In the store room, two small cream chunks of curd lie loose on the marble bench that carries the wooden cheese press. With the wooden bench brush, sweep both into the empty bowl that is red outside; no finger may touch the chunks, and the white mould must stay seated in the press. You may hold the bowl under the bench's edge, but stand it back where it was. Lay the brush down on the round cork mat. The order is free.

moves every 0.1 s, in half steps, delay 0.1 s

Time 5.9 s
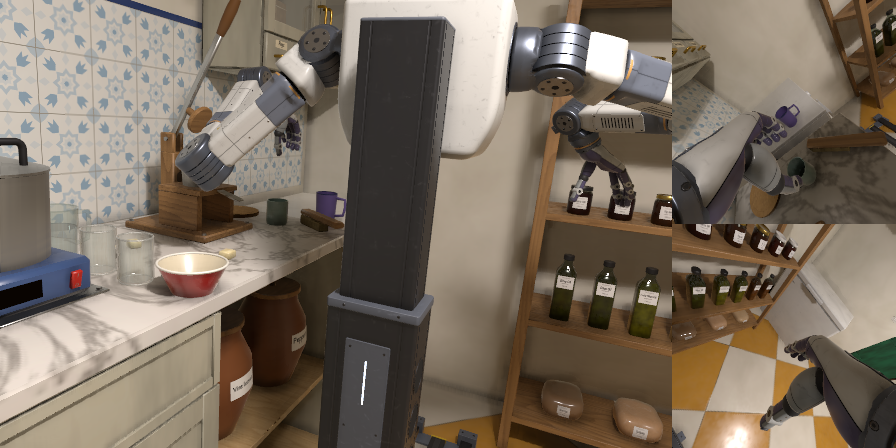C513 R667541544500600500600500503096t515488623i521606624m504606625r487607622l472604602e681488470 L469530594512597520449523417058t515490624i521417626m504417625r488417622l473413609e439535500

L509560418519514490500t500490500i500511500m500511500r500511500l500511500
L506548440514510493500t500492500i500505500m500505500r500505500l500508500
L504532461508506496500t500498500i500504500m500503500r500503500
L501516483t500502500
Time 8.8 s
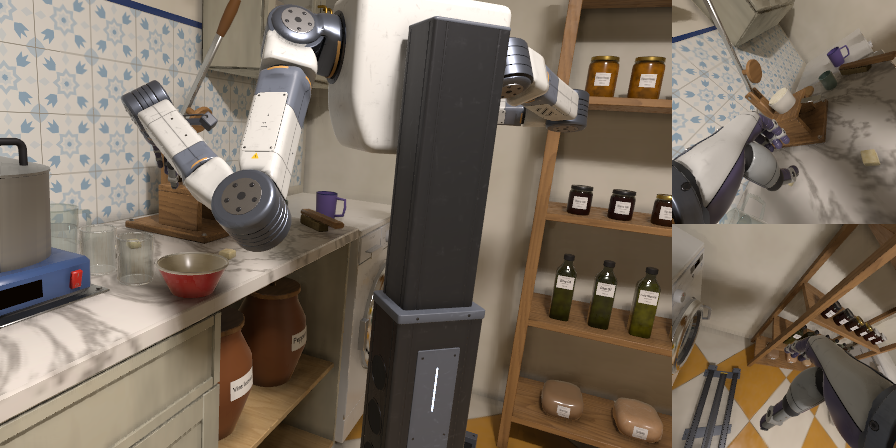C513 R581541614500600500569500572096t515488623i521606624m504606625r487607622l472604602e640488575 L416541501492594534514535407036t515479624i521428626m504428625r488427622l473425610e480539415

B500500589
B500500587
B500501587
B500501585
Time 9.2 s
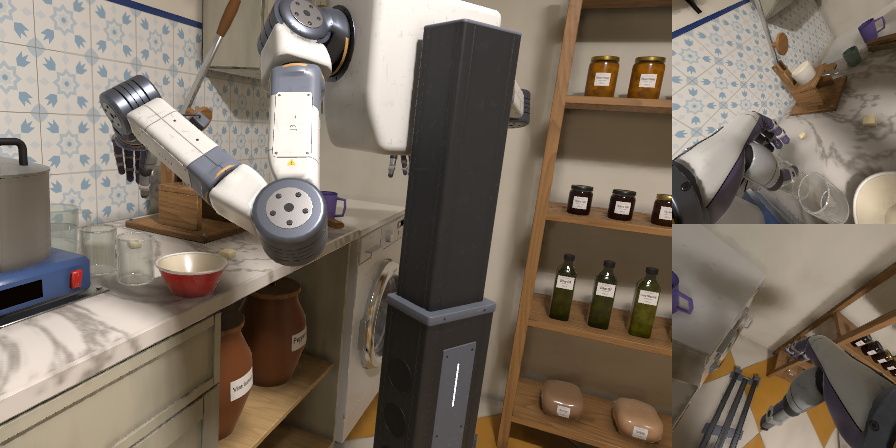C513 R539541620500600500545500589096t515488623i521606624m504606625r487607622l472604602e610488597 L414541464483594530540535415036t515479624i521428626m504428625r488427622l473425610e497539402

B499500582
B499500581
B500500578
B501500575
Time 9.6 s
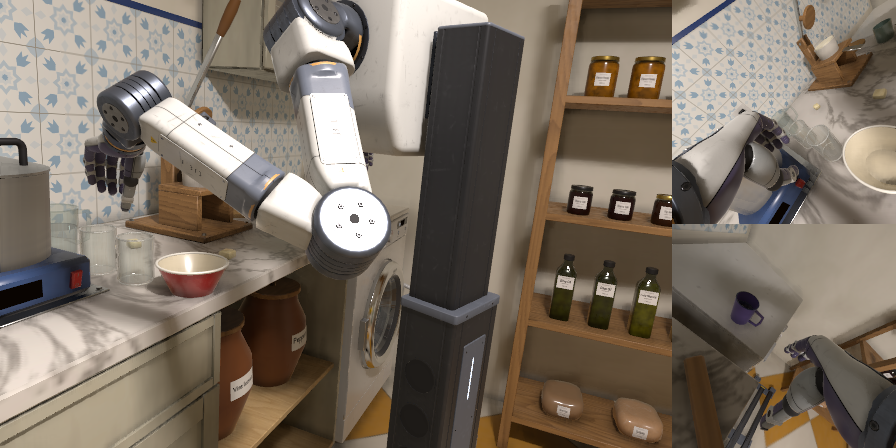C513 R508541617500600500525500597096t515488623i521606624m504606625r487607622l472604602e579488610 L419541438477594526557535426036t515479624i521428626m504428625r488427622l473425610e515539394

B500500571
B500500566
B500500562
B500500558
